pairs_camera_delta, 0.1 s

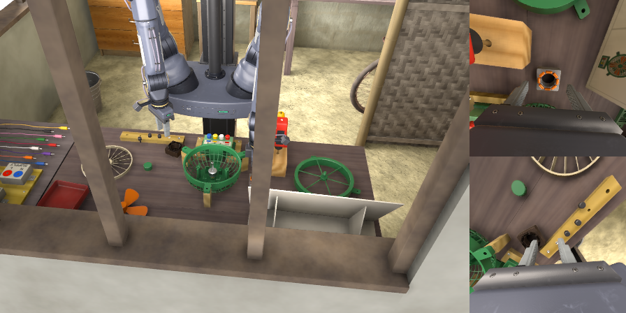R -275 -102 1562, -1 73 68, -63 -54 56, 41. L 80 52 1437, -1 73 68, -6 68 -73, 78. Base. Camera 1085, 1 -73 -68

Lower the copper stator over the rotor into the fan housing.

R: position x=+0 y=+0 z=+0 rotation rx=+0.0 ry=-0.1 rz=+0.0 | L: position x=+0 y=+4 z=+4 rotation rx=+0.1 ry=-0.4 rz=-0.3 | base forward=+0 left=+0 turn_left=+0.0
